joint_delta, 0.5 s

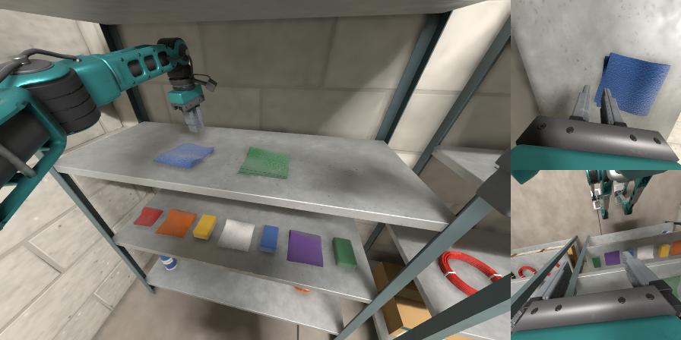R joints 134 55 -84 122 136 -109 77, 260 -200 1145, 0 0 -100, 0 100 0, 94. L joints 105 29 -99 37 -81 92 -94, 633 333 1028, 13 -2 -99, -97 19 -14, 22. Torso joints 141. Camera 126 19 1233, 81 17 -57, 21 -98 0

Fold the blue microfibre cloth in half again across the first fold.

L512575504644487485410542
